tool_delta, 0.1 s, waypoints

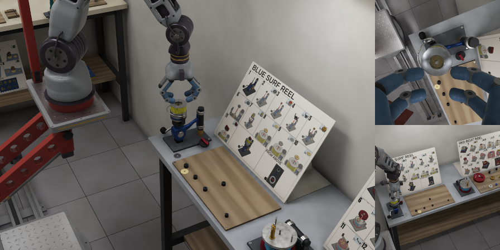R -17 916 1450, 0 100 0, 99 0 16, 36, tips 18 -26 131, 18 26 131, -18 25 130, -18 -25 131. Base. Camera 1105, 1 58 82, 100 -1 0

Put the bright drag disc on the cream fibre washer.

R479493489503492549499t500500500i500500500m500500500r500500500 B500500500
